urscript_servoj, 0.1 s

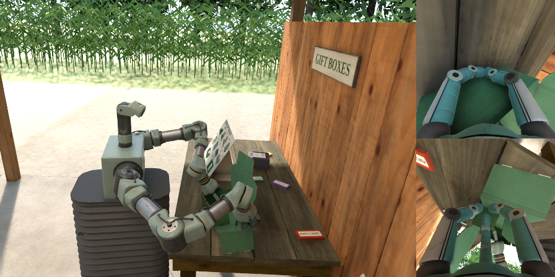R joints 79 66 -63 95 129 -95 -106, 540 -346 118, 31 42 -85, -92 34 -17, 13, tips 0 -14 147, 12 7 147, -13 8 147. L joints 102 7 -113 116 -151 95 123, 495 -17 15, 57 1 -82, 67 58 47, 5, tips 0 5 146, 7 -5 143, -16 -8 143. Torso joints 253. Base. Camera 168 -1367 904, 17 92 -36, 99 -16 5
servoj([1.3872, 1.1467, -1.1008, 1.6515, 2.2429, -1.6506, -1.8466]) # right
rq_move(231) # right
set_thumb([0.000, -0.014, 0.147]) # right
set_index([0.012, 0.007, 0.147]) # right
set_middle([-0.013, 0.008, 0.147]) # right
servoj([1.7806, 0.1262, -1.9661, 2.0299, -2.6301, 1.6624, 2.1525]) # left
rq_move(246) # left
set_thumb([0.000, 0.005, 0.146]) # left
set_index([0.007, -0.005, 0.143]) # left
set_middle([-0.016, -0.008, 0.143]) # left
set_torso([0.253])
set_base([0.000, 0.000, 0.0000])

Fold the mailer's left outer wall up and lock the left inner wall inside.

servoj([1.4113, 1.0985, -1.1264, 1.7319, 2.1613, -1.6532, -1.7283]) # right
rq_move(232) # right
servoj([1.7700, 0.1140, -1.9837, 2.0247, -2.6559, 1.6655, 2.1676]) # left
rq_move(255) # left
set_thumb([0.000, -0.004, 0.141]) # left
set_index([0.004, -0.003, 0.141]) # left
set_middle([-0.012, -0.007, 0.142]) # left
set_base([0.000, 0.000, 0.0002])
